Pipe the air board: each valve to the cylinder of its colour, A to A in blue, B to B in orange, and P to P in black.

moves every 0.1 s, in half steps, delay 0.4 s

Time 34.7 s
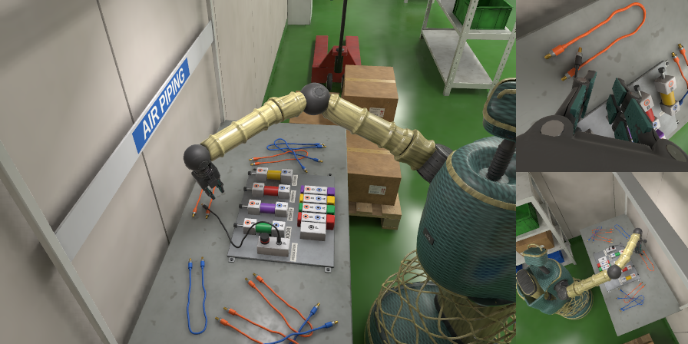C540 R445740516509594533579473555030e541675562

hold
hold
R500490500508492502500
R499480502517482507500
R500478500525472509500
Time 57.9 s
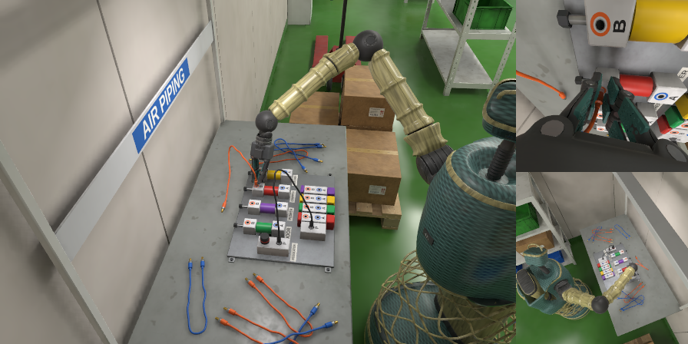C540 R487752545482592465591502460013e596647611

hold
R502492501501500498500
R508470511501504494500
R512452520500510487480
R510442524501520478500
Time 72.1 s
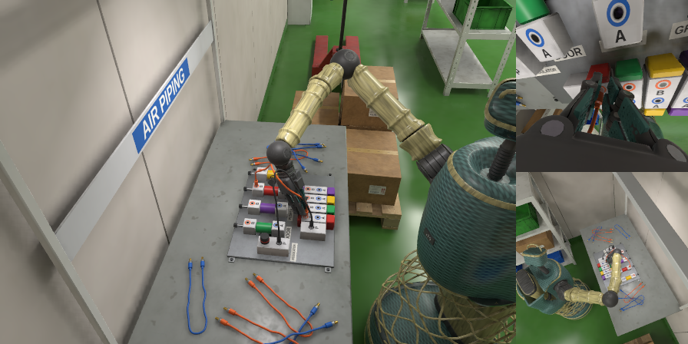C540 R526752500533591473563500578013e575665608

R496500503
hold
hold
R497500501498500499537
R500498500502500501500
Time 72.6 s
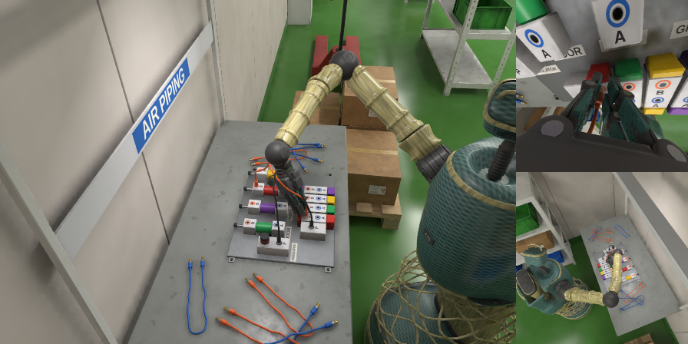C540 R526752500535589472563500578013e575665608

R501490498510500510500
R505482496518500521500
R507476495522498527500
R507478495522498527500e524444467
R503484495523500526500
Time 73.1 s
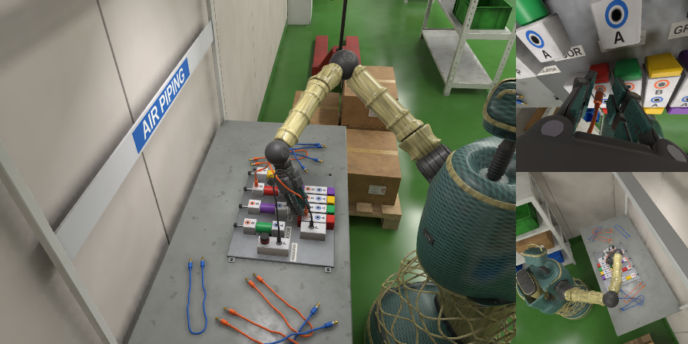C540 R525751500532591475563499577051e575663607

R503488495521500525500
R505490496512500515500
hold
hold
R498498499502500501460
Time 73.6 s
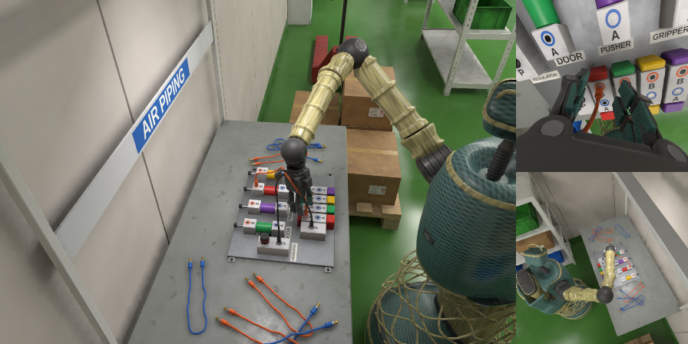C540 R526746499511599493563499577050e581650600

R502498496502500501460
R502498496502498501460
R500498500500498500471
R501498498
hold
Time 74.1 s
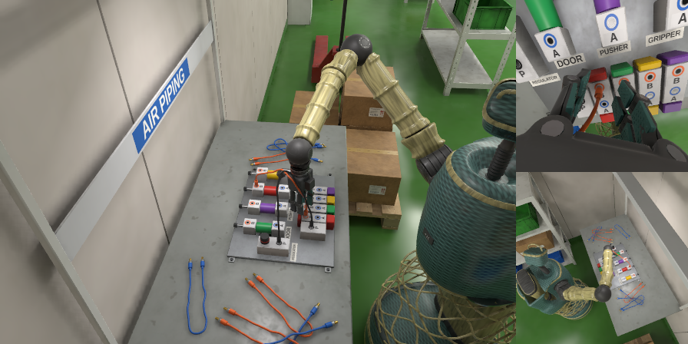C540 R527746499506600496564499577040e583645597

hold
R500500500
R499502502
R500516500503500504500
R500528500506500506500
R502536501506500506500
R502542501
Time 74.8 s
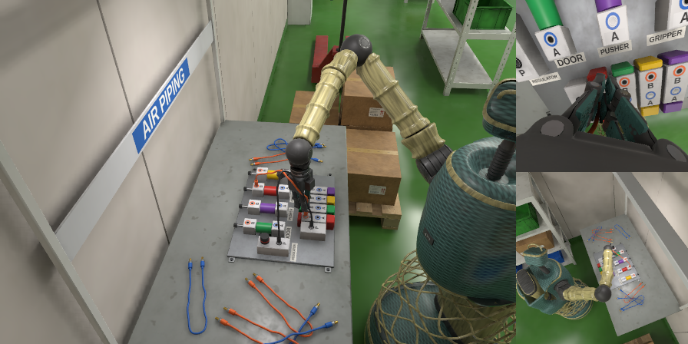C540 R527746499507600496563499578005e582646597

R499540502505500503500
R498538504
R498522504504500500500
R499508502501500498500
R499504502
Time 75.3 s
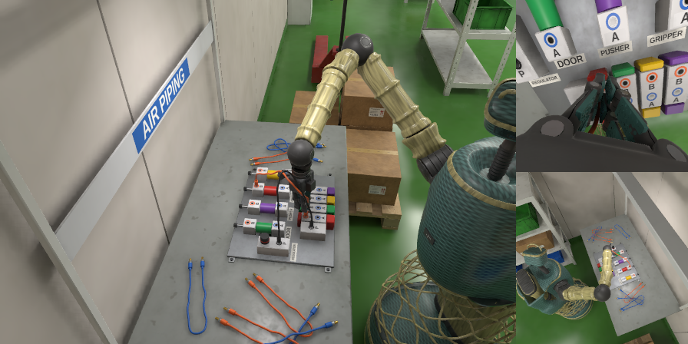C540 R527747499504600496563500577005e582645596

hold
hold
hold
R500506500
R500516500
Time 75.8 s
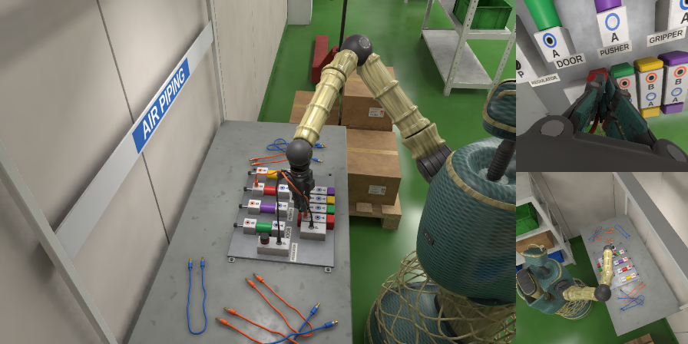C540 R527747499506600496563499577004e582645596

R500526500504500502500e489502492
R501534498504500505500e489500487
R503542499506500506500e489498483
R500542500
R497544501
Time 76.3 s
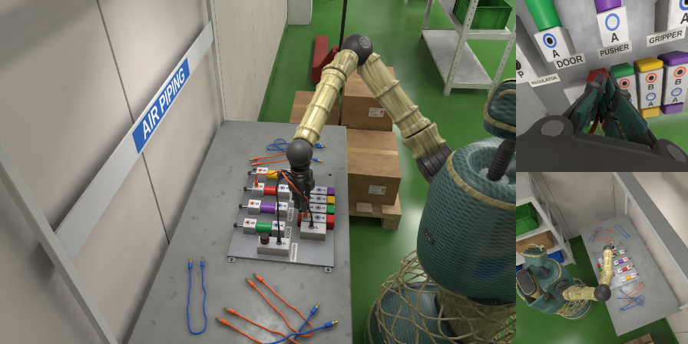C540 R527747499506600496563499577004e582645596

R500544500
R501544498
R500544500
R500540500
R499524502503500499500
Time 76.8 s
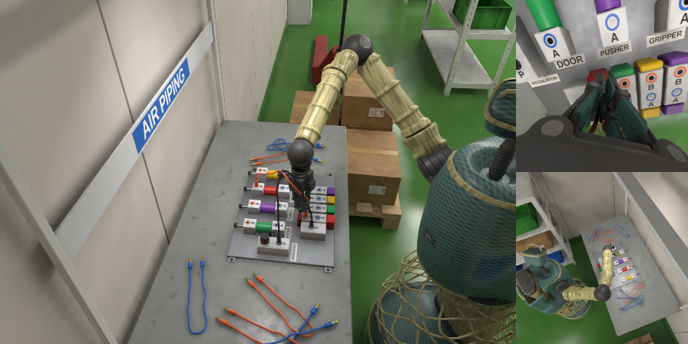C540 R527747499505600496563500577004e582645596

R499508502502500496500
R500504500
R500504500502500501500
hold
hold
R500504500500500500540
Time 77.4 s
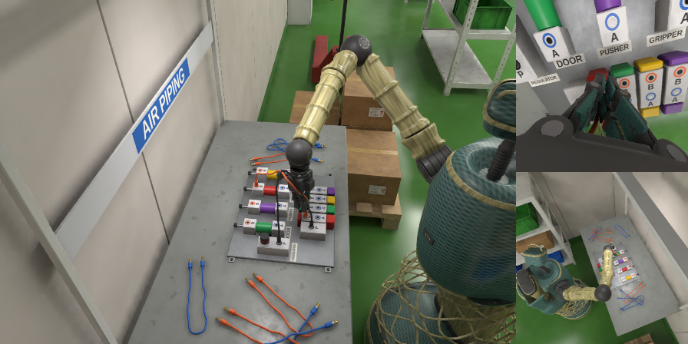C540 R527747499507600497563498577004e582646596

R500504500502500501540
R500504500502500501539
hold
R501500498
hold
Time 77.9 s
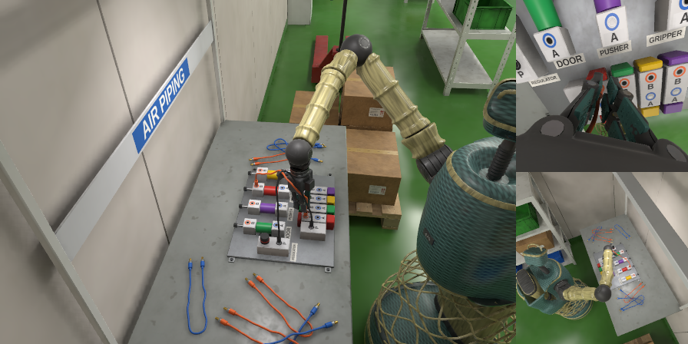C540 R527747499507600496564499577020e582646597

R501488498
R501466498
R501450498500500500480
R501446498
R499448497503512499500
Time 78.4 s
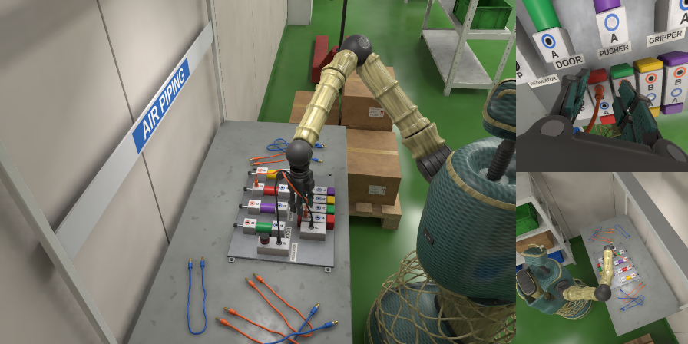C540 R526747499506600496564499577050e582645596

R498448495503536499500e524472490
R500448491502550501500e528466485
R501452489501556503500e531462480
R503474495504558502500e526466477
R497484494504556502500e526464473
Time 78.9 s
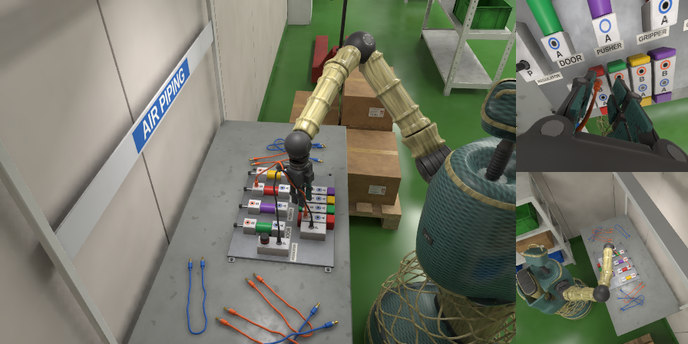C540 R526738500508600498569496572030e586642596

R499496497504556500500e523466469
R500502500505556498500
R500502500504556497500
R501500498504556497500
R503500499503554499500
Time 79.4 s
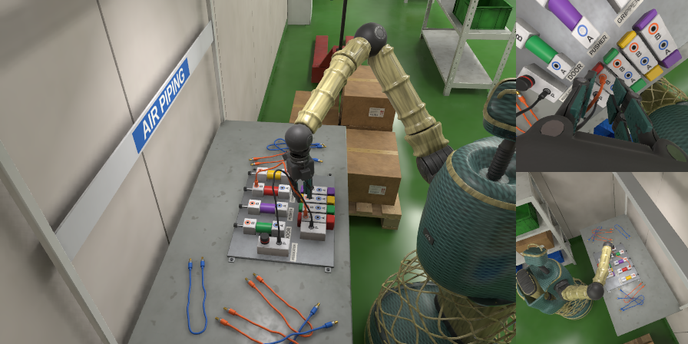C540 R526732499507600496598494521030e593632588

R500500500504554500500
R500500500505556498500e519472460
R501500498504556497500
R500484500504542497500
R500456500
